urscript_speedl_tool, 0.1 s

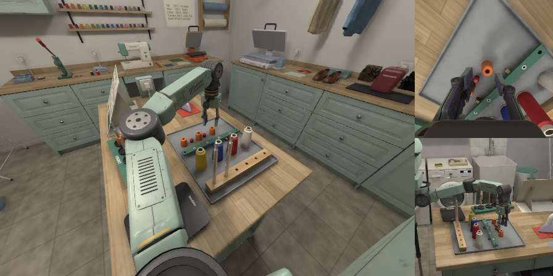R 17 392 597, 0 100 0, 95 0 -32, 46. Base. Head -24 40. Camera 1356, 0 64 77, 100 0 0

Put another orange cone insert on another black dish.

speedl(in_tool([0.006, 0.007, 0.006, 0.01, -0.02, 0.05]), a=5)
rq_move(158)
set_base([0.000, 0.000, 0.00])
set_head([0.00, 0.00])
